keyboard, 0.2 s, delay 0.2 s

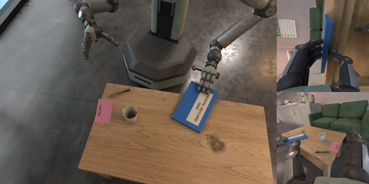R -201 664 632, 39 7 -92, -92 -1 -40, 126, tips 0 -75 145, 23 74 147, 0 74 147, -23 74 147. L 293 853 508, -41 4 -91, 2 100 3, 9, tips 0 18 146, 23 -9 147, 0 -9 147, -23 -8 148. Camera 874, -3 86 51, 100 4 0

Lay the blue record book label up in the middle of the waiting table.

L> a13 r34 s12 k1 q2 x9 thumb 0 -3 -3 index 0 2 -2 middle 0 2 -2 ring 0 3 -2
